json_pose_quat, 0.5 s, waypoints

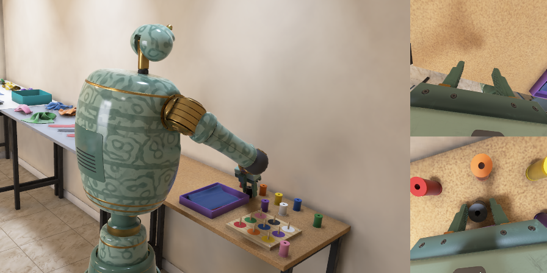R 566 -139 9, 33 0 -94, 0 -100 0, 46. L 395 332 156, 1 -1 -100, 10 -100 1, 60. Base. Camera -836 -1204 754, 69 67 -28, 71 -70 8
{"right": {"position": [0.566, -0.139, 0.009], "rotation": [0.001, -0.986, 0.001, -0.167], "gripper": 0.046}, "left": {"position": [0.395, 0.332, 0.156], "rotation": [0.005, 0.999, 0.048, 0.002], "gripper": 0.060}, "base": [0.000, 0.000, 0.000]}

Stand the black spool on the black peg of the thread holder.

{"right": {"position": [0.566, -0.139, 0.008], "rotation": [0.001, -0.986, 0.002, -0.167], "gripper": 0.033}}
